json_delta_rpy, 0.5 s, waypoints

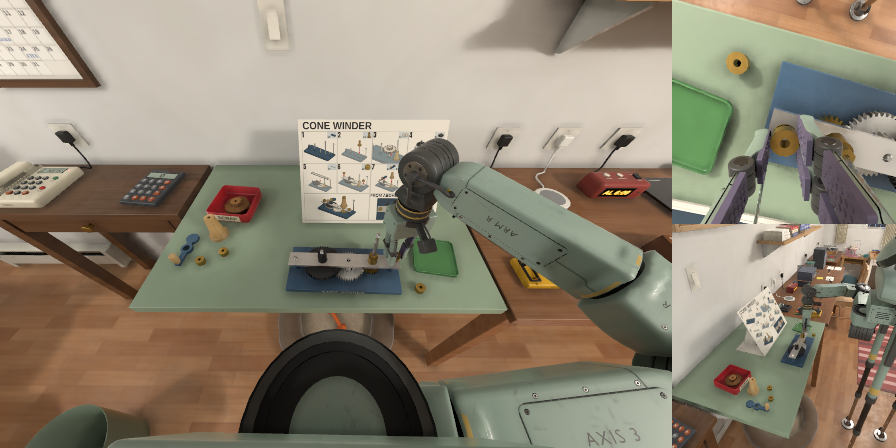R 536 -140 91, 0 0 -100, -25 97 0, 22. Base. Head 1 49. Camera 234 1 542, 66 1 -75, 1 -100 0

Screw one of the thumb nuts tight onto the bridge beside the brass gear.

{"arm": {"position": {"x": -0.9, "y": 0.1, "z": -5.6}, "rotation": {"roll": 0.0, "pitch": 0.0, "yaw": -25.0}, "grip": 0.14}, "base": {"forward": -0.3, "left": -0.1, "turn_left": 0.0}, "head": {"pan": -0.1, "tilt": 0.0}}
